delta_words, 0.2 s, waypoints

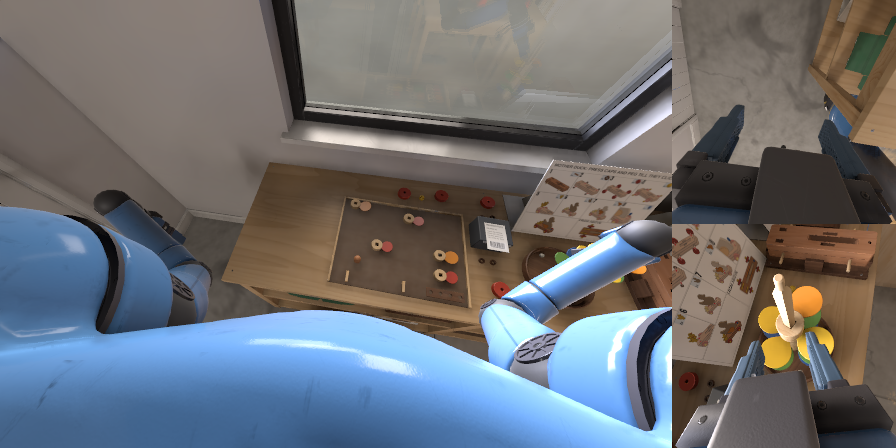R 777 582 226, 65 74 15, 22 0 -97, 53. L -606 732 340, 0 100 0, 99 0 -15, 94. Base. Camera 1650, 0 88 48, 100 0 0

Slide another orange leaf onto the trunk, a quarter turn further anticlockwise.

R left 60 down 7 away 11 tipnear 1 cw 3 L down 1 B500500500
